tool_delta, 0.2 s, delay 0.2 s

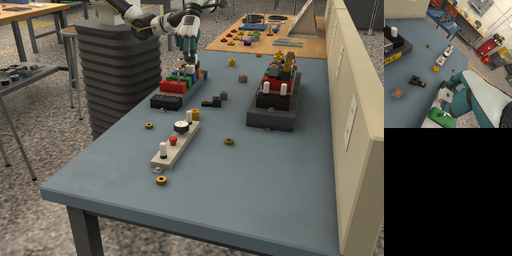R -2 325 1166, 0 100 0, -26 0 -96, 24, tips 14 26 124, 24 65 125, 6 66 125, -10 43 56, -22 41 51. Base. Camera 479, 0 46 89, 100 1 0

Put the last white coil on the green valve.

R500499499500500500485t503527491i498486496m500487495r500500500l500500500 B470542470
